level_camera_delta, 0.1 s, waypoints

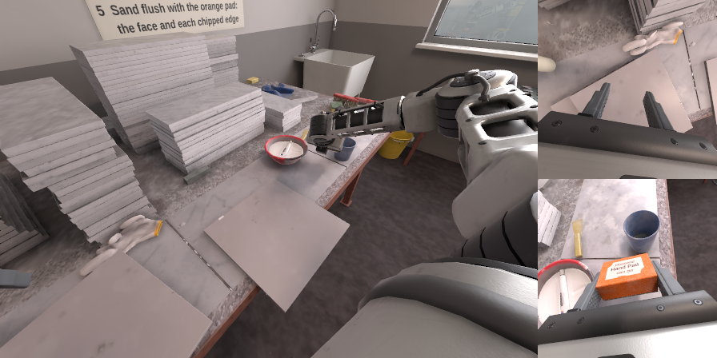R 213 409 628, 35 69 64, 88 -1 -48, 73. L -402 317 114, -11 94 33, 95 0 32, 55. Base. Head -33 42. Camera 1318, 0 67 74, 100 0 0

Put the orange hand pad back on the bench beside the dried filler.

R507526505502504499498 L499500500500499500500 B500500500 E501500
